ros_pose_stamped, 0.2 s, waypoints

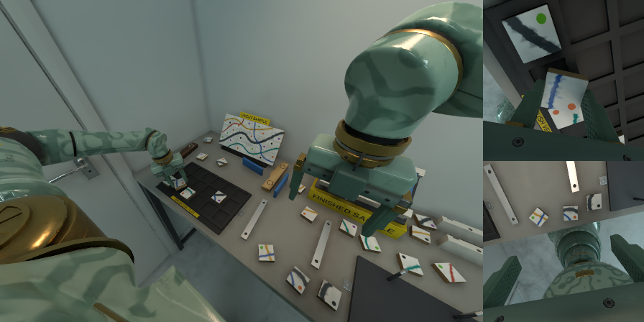R 348 25 308, 0 0 -100, 0 -100 0, 110. L 360 541 49, 12 -13 -98, 84 -51 17, 45. Base. Head 36 39. Camera 129 51 547, 63 45 -63, 58 -81 0
right_pose: {position: {x: 0.3479, y: 0.0247, z: 0.3079}, orientation: {x: 1.000, y: 0.000, z: -0.002, w: 0.001}}
right_gripper: {position: 0.1100}
left_pose: {position: {x: 0.3596, y: 0.5406, z: 0.0486}, orientation: {x: 0.868, y: 0.488, z: 0.019, w: 0.088}}
left_gripper: {position: 0.0450}
base: {forward: 0.0000, left: 0.0000, turn_left: 0.000}
head: {pan: 0.621, tilt: 0.683}

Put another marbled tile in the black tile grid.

right_pose: {position: {x: 0.3472, y: 0.0244, z: 0.3081}, orientation: {x: 1.000, y: 0.000, z: -0.002, w: 0.001}}
left_pose: {position: {x: 0.3592, y: 0.5137, z: 0.0642}, orientation: {x: 0.853, y: 0.518, z: 0.028, w: 0.060}}
left_gripper: {position: 0.0355}
base: {forward: 0.0000, left: -0.0001, turn_left: 0.000}
